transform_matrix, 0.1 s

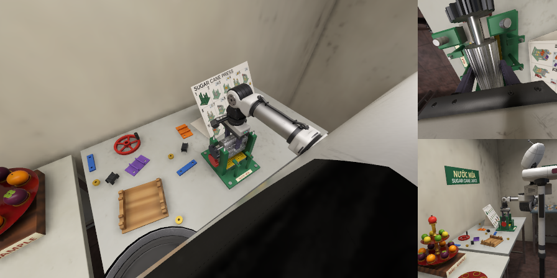R 541 -373 152, 0 -1 -100, 100 0 0, 55. Base. Head -34 49. Camera 235 -44 666, 55 -37 -75, -56 -83 0
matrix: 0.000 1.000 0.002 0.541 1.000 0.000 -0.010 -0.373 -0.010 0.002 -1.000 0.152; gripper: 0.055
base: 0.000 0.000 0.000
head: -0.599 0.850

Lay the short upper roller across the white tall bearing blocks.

matrix: -0.009 1.000 0.002 0.541 1.000 0.009 -0.010 -0.373 -0.010 0.002 -1.000 0.151; gripper: 0.070
